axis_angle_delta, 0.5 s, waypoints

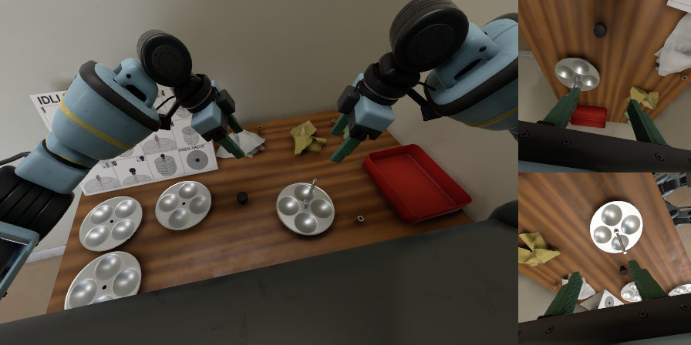R 421 -236 259, 9 19 -98, -92 39 0, 69. L 495 -32 235, -4 -46 -88, 99 -10 1, 70. Base. Camera 155 -14 564, 58 -12 -80, -20 -98 0

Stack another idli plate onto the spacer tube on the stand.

right position: 3.1 18.7 -4.7; rotation: -0.03 0.00 1.00 13.4
left position: -1.5 16.3 -1.9; rotation: 0.97 -0.11 -0.22 16.2
base: 0.0 0.0 0.0
